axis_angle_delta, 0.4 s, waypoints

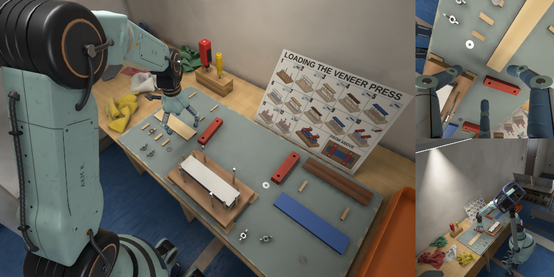R 414 184 140, 1 -1 -100, 100 -5 1, 91, tips 0 -53 147, 46 27 146, -46 27 147. Base. Camera 91 -270 741, 43 43 -79, 64 -76 -7

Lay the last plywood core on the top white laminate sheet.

position: 5.4 12.2 -8.2; rotation: 0.80 0.48 0.36 0.6; gripper: 9.0; thumb: 0.0 0.0 -0.1; middle: 0.0 0.0 0.0
base: 0.0 0.0 0.0
